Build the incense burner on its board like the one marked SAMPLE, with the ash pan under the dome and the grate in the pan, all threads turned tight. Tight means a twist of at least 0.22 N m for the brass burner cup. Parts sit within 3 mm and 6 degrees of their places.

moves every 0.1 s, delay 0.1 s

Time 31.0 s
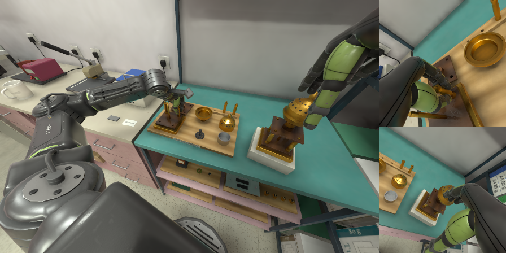C546 R552529294500600501549500587096t515488623i521606624m504606625r487607622l472604602e602497229 L485592364501600505466505406008t514466625i525445626m506441625r490457556l478458551e404559318

L501476499500501500500t500511499i499484499m500488500r500503503l501502505
L502465499500503500500t501506500i499490499m500494500r500501505l500501503
L505457500500504500500i499497500r500501503l501502505
L518460503500508501500m501501500r500500502l500501504e521489516
L534469507499512501500r500500502e532492522
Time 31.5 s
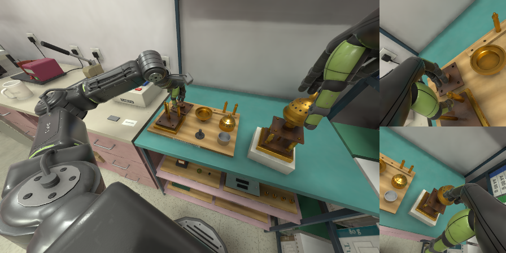C546 R552529294500600501549500587096t515488623i521606624m504606625r487607622l472604602e603497229 L486577364501600505463505407031t515476624i524430625m506430625r490459560l478460555e407556320

L545483509499514501500r500500502
L551494511499515501500r500500502l501500501
L552498511500515501500r500500502l501500501
L552499511500515500500r500500502
L552499511500515500500r500500502
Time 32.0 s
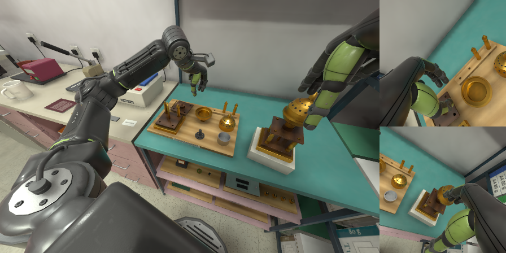C546 R552530294500600500549500587096t515488623i521606624m504606625r487607622l472604602e602497229 L510570370500600502440502420031t515476624i524431625m507430625r490459563l479461559e428554332

L552499511500516500500
L550503510500516500500r500501501
L546509509500516500500
L535520507500512500500
L521529505500507500500
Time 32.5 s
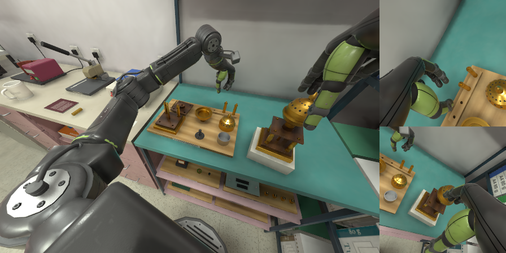C546 R552530293500600501549500587096t515488623i521606624m504606625r487607622l472604602e602496229 L538572376500600500418500442031t515476624i524431625m507430625r490460566l479461559e454553336

L509529503500504500500
L502521500500502499500
L499511499501501499500
L499503499
L500499499500500500500
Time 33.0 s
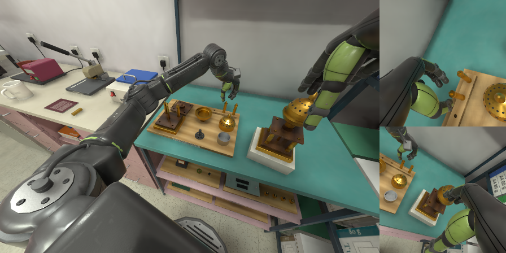C546 R552530293500600501549500587096t515488623i521606624m504606625r487607622l472604602e602496229 L544584378500600500414500449031t515476624i524431625m507430625r490460566l479461559e458559336

hold
hold
L499506499t500496500i500505500m500504500e497501500
L499514498e497505500
L499519498t500496500i500506500m500504500e496508499
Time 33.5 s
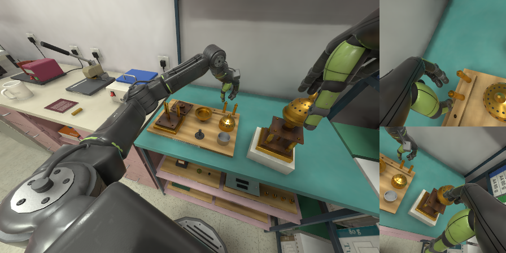C546 R552529293499600501549500587096t515488623i521606624m504606625r487607622l472604602e602496229 L544585378500600500414500449029t515475624i524432626m507431625r490460566l479461559e457559336

L500521499t500496500i500506500m500504500e497511498
L500520499i500506500m500504500
L500515499t500497500i500506500m500505500
L500507499t500496500i500506500m500505500
Li500506499m500505500
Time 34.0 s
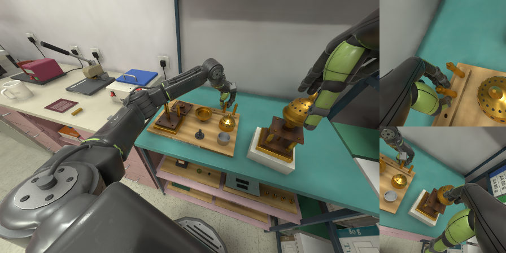C546 R552530293500600501549500587096t515488623i521606624m504606625r487607622l472604602e602496229 L543596378500600500414500449015t515469624i524441626m507438625r490460566l479461559e456565335

Lt500496500m500505500
Lt500501500i499501499m500502500
Lt500493498i499504499m499502499
Lt501486496i498506498m499504497r500500497l500500498
hold
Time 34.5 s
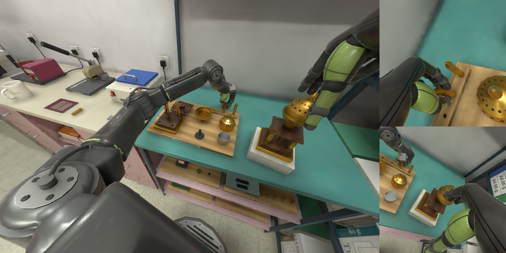C546 R552530293500600501549500587096t515488623i521606624m504606625r487607622l472604602e602496229 L543597378500600500414500449010t515468625i524445625m506443625r490460566l479461559e456565335

Li498507498m500506498r500500497l501500497
L499497499m500506498r500500497
L499489499500501500500m500507497r500500497l501499498
L500478499500502500500t501488496r500500497l500500498
L500466499500502500500r500500497l500500498
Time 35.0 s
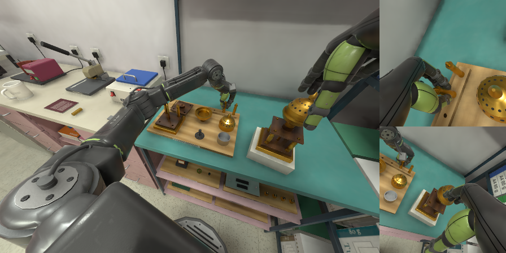C546 R552530293499600501549500587096t515488623i521606624m504606625r487607622l472604602e602496229 L543595378500600500414500450007t515466624i524446626m506442625r490460561l479460556e456564335

L499457498500503500500t501487496i499508497l500500498
L492454495501505500500t501485495m500508497r500499498l500499498
L483457491501507500500t501484494i498509496m500508496l500499498
L470470486500511500500i497508497
L460485481500515500500r499499499l500499499e464498499
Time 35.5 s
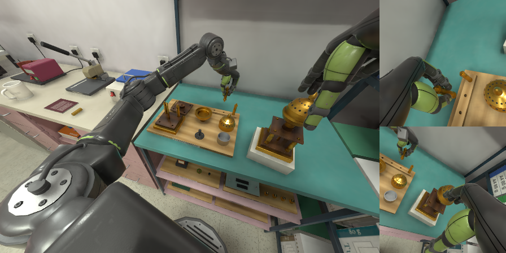C546 R552530293499600501549500587096t515488623i521606624m504606625r487607622l472604602e602496229 L540574376500600501410500457006t515465624i525447625m507442625r491460558l479459552e455555336

L454494479500517500500m499509496l500499499
L453498478500516500500
L453500478500516500500t501485495r500498499
L453500477499516500500
L453500477499516500500
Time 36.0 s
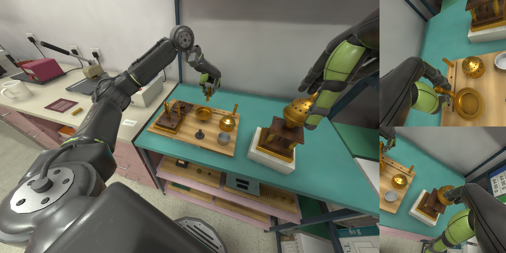C546 R552529293499600501549500587096t515488623i521606624m504606625r487607622l472604602e602496229 L516570365501600502401501486006t515465624i524446626m506443625r490458556l478458551e433557333

L453500477500516500500
L453499478500516500500
L453501478499516501500
L458507479499516501500
L465515482500514500500
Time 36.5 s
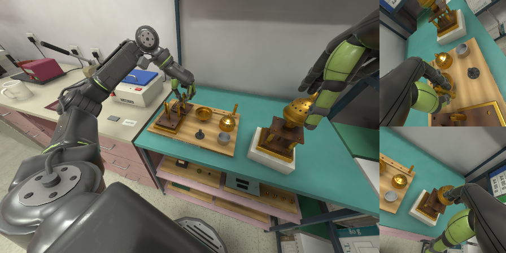C546 R552529294499600501549500587096t515488623i521606624m504606625r487607622l472604602e603497229 L490570353502600502401502516006t515465624i524447626m506443625r490457556l478458551e412558324

L477525488500510500500
L488532494499506501500
L496530497499504501500e491501492
L500521498
L501510499500501500500
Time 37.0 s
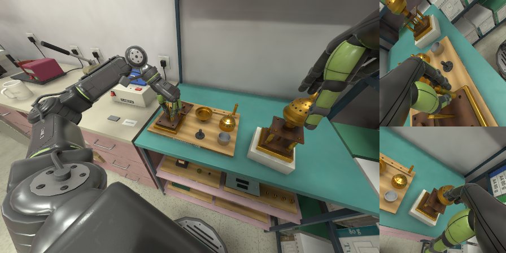C546 R552529294500600501549500587096t515488623i521606624m504606625r487607622l472604602e603497229 L479584348502600502405501533006t515465624i524447626m506443625r490457556l478458551e401559315

hold
hold
hold
L500499498499500500500
L500500498498500500500
L501502499
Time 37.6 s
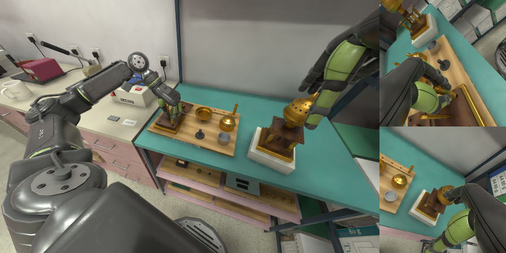C546 R552529294500600501549500587096t515488623i521606624m504606625r487607622l472604602e603497229 L479587348502600501406502534006t515465624i524447626m506443625r490457556l478458551e401559315

L501503499t500485495
L500504498
L500504498
L500505499
L500506499
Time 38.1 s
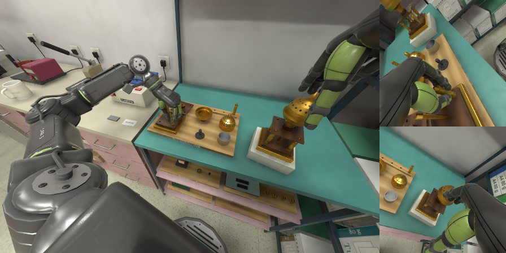C546 R552529294500600501549500587096t515488623i521606624m504606625r487607622l472604602e603497229 L479589348502600500406502533006t515465624i524447626m506443625r490457556l478458551e401560314

L500504499
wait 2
Lt500492498i499504499m500505498
L501499499t501500500i500501500m500501500
L501498499t500502500i500498500m500498500
L500496499t500504500i500496500m500496500
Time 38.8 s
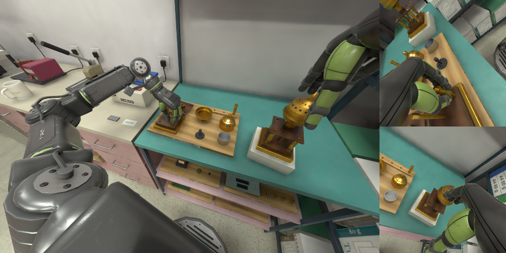C546 R552529294500600501549500587096t515488623i521606624m504606625r487607622l472604602e603497229 L479591348502600500406502533008t515467624i524446626m506442626r490457556l478458551e400560314

L500487498500499499500t500510500i500481501m500489500r500501502l500501501
L501476498500497499500t500511500i500484499m500489500r500503503l501503503
L502465499500496500500t500505500i500490499m500493500r500502506l501502505
L505459500500495501500i500499499r500501504l500501503
L517462504500491501500l500500502
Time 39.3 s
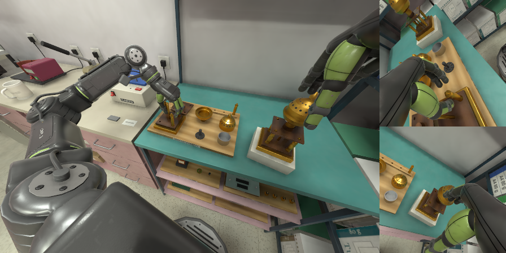C546 R552529294500600501549500587096t515488623i521606624m504606625r487607622l472604602e603497229 L480579348503600500404503529032t515477624i524430625m506430626r490460561l479461555e401559315

L530471509500486501500t500499500r500500502l500500502
L541483512500484500500
L548494514500484500500r500500502
L550498515501483500500r500500502l501500502
L551499515501483500500r500500502e536497517
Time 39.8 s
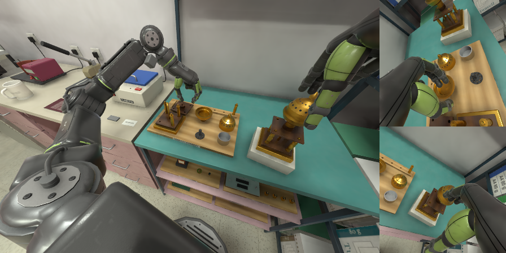C546 R552529294500600501549500587096t515488623i521606624m504606625r487607622l472604602e603497229 L499569355502600499400502502030t515476624i524431625m506430626r490460564l478461557e416558326

L551499515501483500500r500500502l500500502e537495515
L550499515501483500500l500500501
L550499515501483500500
L551499515501483500500
L551499515501483500500
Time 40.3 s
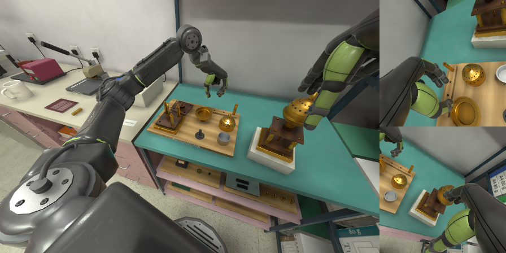C546 R552530294500600501549500587096t515488623i521606624m504606625r487607622l472604602e602496229 L527569364501600499405500470030t515476624i524431625m506430626r490460566l479461559e439556335

L550500515501482500500
L547504514501482500500
L541510512501483500500
L530520509501487500500
L519529506501491500500
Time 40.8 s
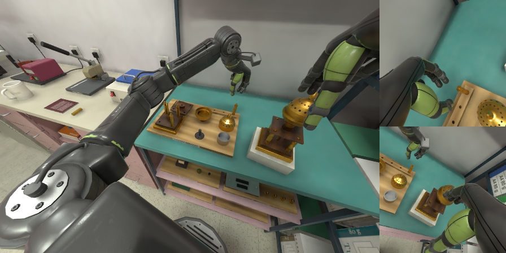C546 R552530293500600501549500587096t515488623i521606624m504606625r487607622l472604602e602496229 L552573372500600499419499441030t515476624i524431625m506430626r490460566l479461559e464552336

L508529503501494499500e504512499
L502522500501497499500
L499512500
hold
hold
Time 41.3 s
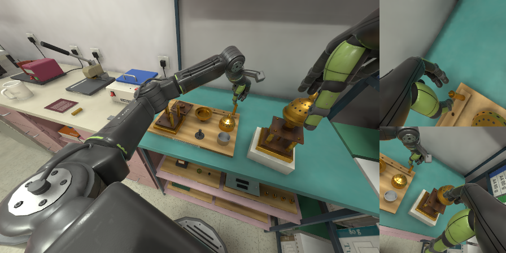C546 R552529293500600501549500587096t515488623i521606624m504606625r487607622l472604602e602496229 L555584373500600500424500435030t515476624i524431625m506430626r490460566l479461559e467557335

hold
hold
L499499499
L498499499
hold
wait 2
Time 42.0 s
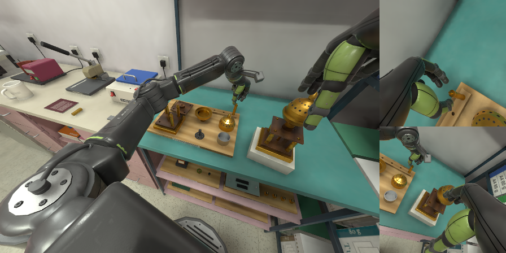C546 R552529293499600501549500587096t515488623i521606624m504606625r487607622l472604602e602496229 L555584373500600500424500435030t515476624i524431625m506430626r490460566l479461559e467557335

L500507498t500495500i500505500m500505500
L500515498
L499520499i500505500m500506500
L499521499t500496500i500505500m500506500
L500520499t500496500i500505500m500506500
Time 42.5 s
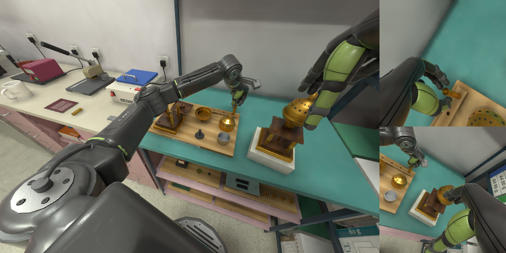C546 R552529293499600501549500587096t515488623i521606624m504606625r487607622l472604602e602496229 L555592373500600500424500435020t515471624i524436625m506436626r490460566l479461559e466560335

L500515500t500496500i500505500m500506500
L500507499t500496500i500505500m500506500
L499501499t500496500i500505500m500506500
Lt500501500i500506500m500500499
Lt500494498i499503499m500503498
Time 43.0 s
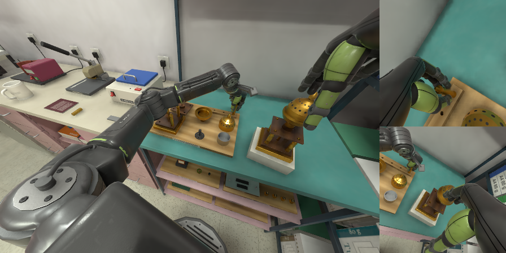C546 R552529293499600501549500587096t515488623i521606624m504606625r487607622l472604602e602496229 L555597373500600500424500435009t515467625i524443626m506444627r490460566l479461559e465564335

Lt501486496i498504498m500506497r500500497l500500498
Lt501486496l501500497
Lr500500497
Lt501489497i499506498m499507497r500500497l501499497
L500497499r500500497
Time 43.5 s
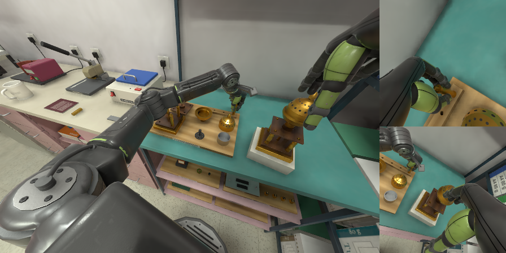C546 R552529293499600501549500587096t515488623i521606624m504606625r487607622l472604602e602496229 L555597373500600500424500435007t515465624i524443626m506443626r490460563l479461557e465564335

L500488499r500500497l500500498
L500476499500499500500i499506497m500506497r500500497l500500498
L500463499500498500500
L500453499t501488496r500499498l500499498e506475501
L499447498501499500500t501487495i498507498m500507497r500499498e506469501
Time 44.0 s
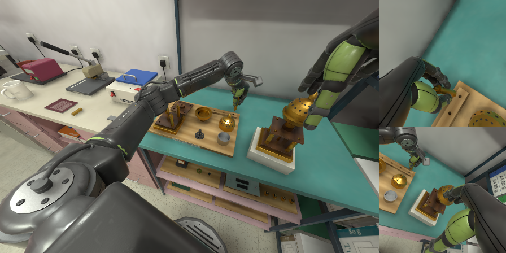C546 R552530293499600501549500587096t515488623i521606624m504606625r487607622l472604602e602496229 L555586373500600500425500434007t516465624i524443625m506444625r490460558l479460553e467560335

L496446498501498500500t501485494i498508497m500507496
L483452495500496500500t501485494m500508496r499499499l500499499
L469460493500494500500t500485495i498509497
L456477491500493500500r500499499l500499499
L448491489500493500500
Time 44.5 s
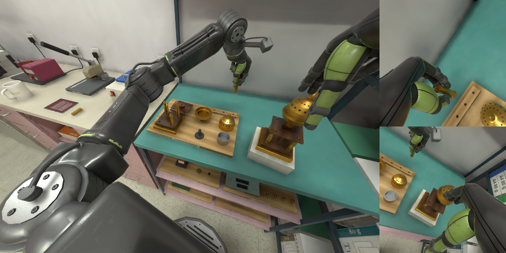C546 R552529293499600501549500587096t515488623i521606624m504606625r487607622l472604602e602496229 L546561371500600501430501429006t516465624i524443625m506444625r490458557l478459551e464546336

L445499489500492500500
L446500489500492500500
L446500488500493500500e453503494
L446500488500493500500e452502490
L446500488499492500500e453503487
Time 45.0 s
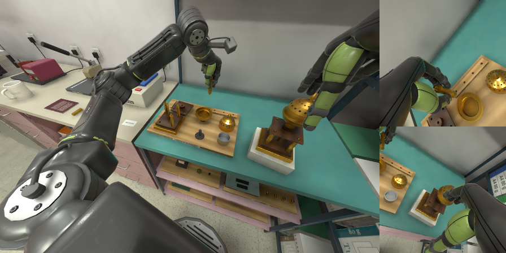C546 R552530293500600501549500587096t515488623i521606624m504606625r487607622l472604602e602497229 L516560365501600502441502419006t516465624i524443625m506444625r490458556l478458551e438549335

L446501487499492501500e455503484
L446499488500493501500
L446500488500493500500
L446499488500493500500
L447500488499493500500
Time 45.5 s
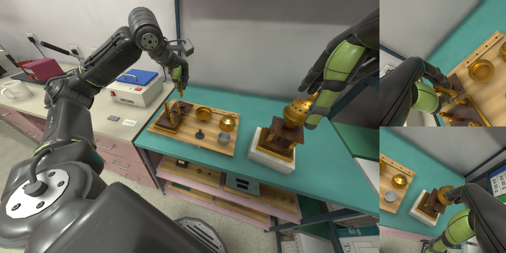C546 R552529294499600501549500587096t515488623i521606624m504606625r487607622l472604602e602496229 L486560359501600502453503412006t516465624i524443625m506444625r490458556l478458551e412550324

L450506488499492500500
L456514489500492501500
L469526492500495501500
L484536495500497500500
L494540498
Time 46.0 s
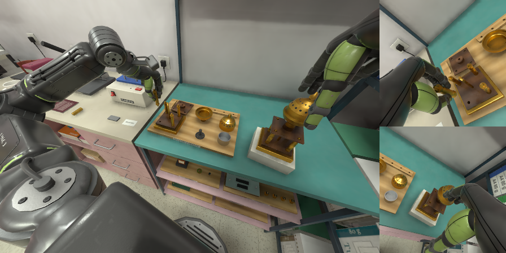C546 R552529294500600501549500587096t515488623i521606624m504606625r487607622l472604602e603497229 L464569354501600503464503407006t516465624i524443625m506444625r490458556l478458551e391549304

L499539499500499500500
L501532499500499500500
L501522499500499500500
L500511499
hold
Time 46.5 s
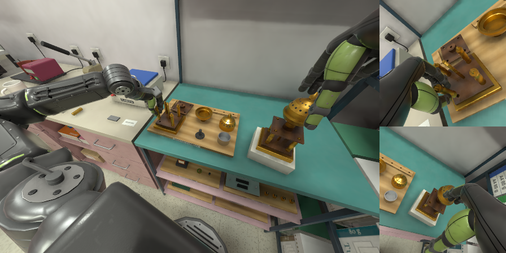C546 R552529294500600501549500587096t515488623i521606624m504606625r487607622l472604602e603497229 L463587354501600502466502406006t516465624i524443625m506444625r490458556l478458551e386548296

hold
L501498499
hold
hold
L502498499
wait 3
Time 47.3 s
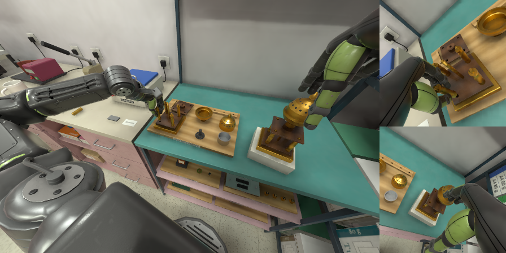C546 R552529294500600501549500587096t515488623i521606624m504606625r487607622l472604602e603497229 L463587354501600502466502406006t516465624i524443625m506444625r490458556l478458551e386548297

L501500499500500501500
L501502499
L501503499501500501500
L500503499
L500504499
L500504499
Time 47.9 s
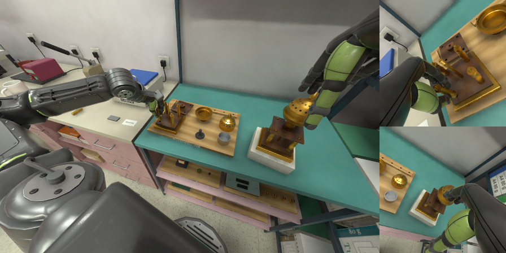C546 R552529294500600501549500587096t515488623i521606624m504606625r487607622l472604602e603497229 L463589354499600503466503406006t516465624i524443625m506444625r490458556l478458551e386548297

L501505499
L501506499t499485495m500507497r499499500
L501504499
hold
hold
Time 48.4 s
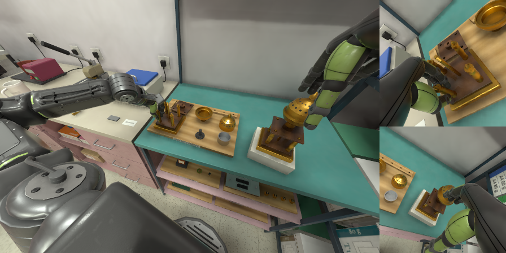C546 R552529294500600501549500587096t515488623i521606624m504606625r487607622l472604602e603497229 L463592354499600503466503406006t515465624i524443625m507444625r490457556l478458551e386548297

Lt500492498i499504499m500504499
L501499499t501500500i500501500m500501500
L501498499t500502500i500498500m500498500
L501496499t500504500i500496500m500496500
L500488499t500510499i500488499m500486499r500501502l500501501
L500477499t500517500i500482499m500481499r500500504l501503503
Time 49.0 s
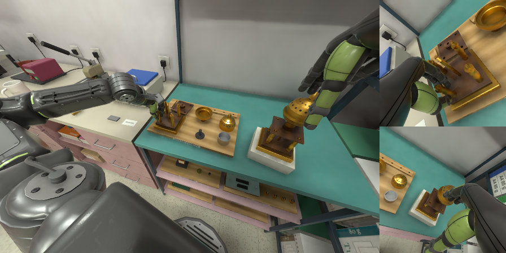C546 R552529294500600501549500587096t515488623i521606624m504606625r487607622l472604602e603497229 L463591354499600503466502406012t515468624i524441626m507442626r490457556l478458551e386548297

L501466500t500511501i500487500m500486500r500501504l500501504
L504459503t500505500r501503504l500501503
L511461514499500500500m500499500r500502504l500499504
L520468526r500502503l501501504e529508539
L527482535r500500502l501501504e535507541
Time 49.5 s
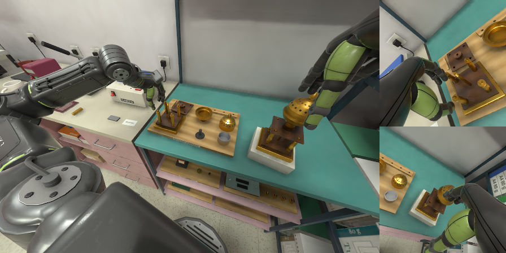C546 R552529294500600501549500587096t515488623i521606624m504606625r487607622l472604602e603497230 L465574357500600503466502406042t515481624i524424625m507424625r490460562l478460556e391550304

L531494540r500500502e537507537
L532499541499499500500e538506533
L531500540
L527509536r500499501
L522520530501500500500
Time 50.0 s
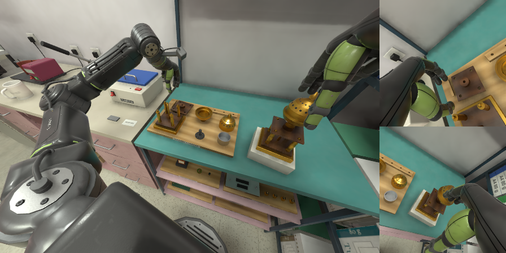C546 R552529294500600501549500587096t515488623i521606624m504606625r487607622l472604602e603497229 L481570378500600500467500406042t515481624i524424625m507425625r490460565l479461560e411553323

L514531519
L507539508501500500500
L502541502
L500538499
L500530498
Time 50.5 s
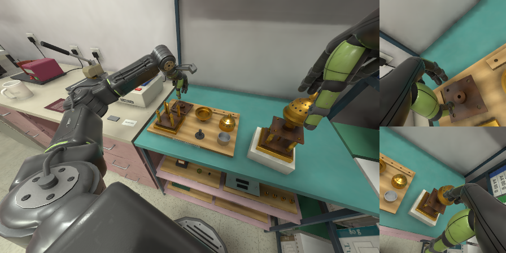C546 R552529293500600501549500587096t515488623i521606624m504606625r487607622l472604602e602496229 L488587388500600500467500406042t515481624i524424625m507425625r490460566l479461560e417559326

L500521499
L500510499
hold
hold
hold
hold
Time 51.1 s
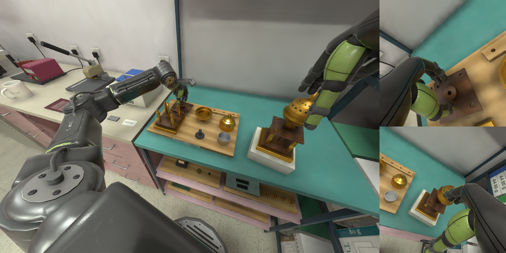C546 R552529294500600501549500587096t515488623i521606624m504606625r487607622l472604602e602497229 L488598388500600500467500406042t515481624i524424625m507425625r490460566l479461560e416563325

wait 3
L500504498t500496501i500505500m500505500
L500509498
L500511498t500496500i500506500m500505500
L500509499t500495500i500506500m500505500
L501504499t500495500i500506500m500505500
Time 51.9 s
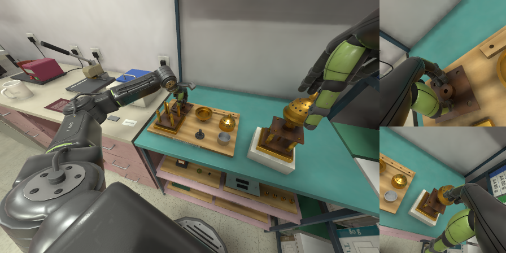C546 R552529294500600501549500587096t515488623i521606624m504606625r487607622l472604602e602497229 L487602388500600500467500406032t515477624i524430626m507430625r490460566l479461560e415564325

Lt500496500i500506500m500505500
Lt500501500i499500500m500505500
Lt500495499i499504499m500501499
Lt501486497i499507498m499504498r500500498l500499498
Lt501482495i499509497m499505497r500500497l501500497
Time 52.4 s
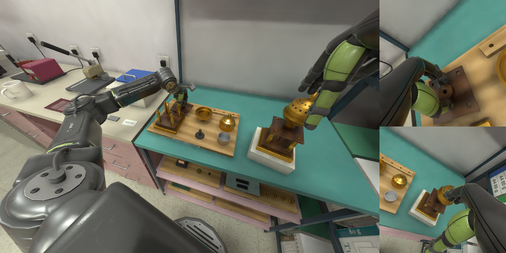C546 R552529294500600501549500587096t515488623i521606624m504606625r487607622l472604602e602496229 L488602388500600500467500406026t515475625i524434626m507434625r490460566l479461560e415564325

L500499499r500500497l501500497
L500499499t502484496i498510498m500506498r500500497l501500497
Li498510498r500500497
Lt502484496m500507498r500500497l500500498
L500497499r500500497l500500498
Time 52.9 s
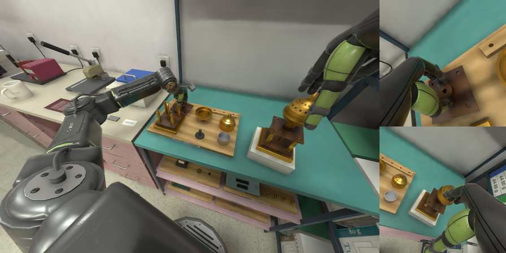C546 R552529294500600501549500587096t515488623i521606624m504606625r487607622l472604602e602496229 L488603388500600500467500406024t515473624i524434626m506435625r490460561l479461555e415564325

L500489499
L500477499i499510497m500506498r500499497l500499498e500490502
L501464498
L500455498
L500449498r499499499l500499499
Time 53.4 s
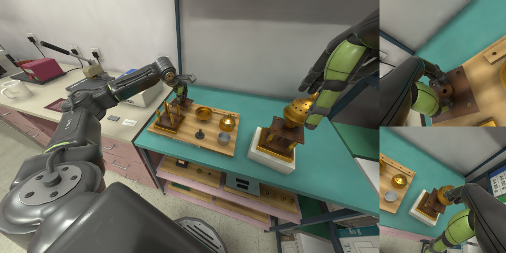C546 R552529293500600500549500587096t515488623i521606624m504606625r487607622l472604602e602496229 L488591388500600500467500406024t515473624i524434626m506435625r490459557l479460552e416561325

L499448495500499500500
L494454484500498500500
L487462471500496500500r500498499l500499499
L481477460500495500500t502483495
L479491454500495499500t502481495i498511497m500507498e471493482
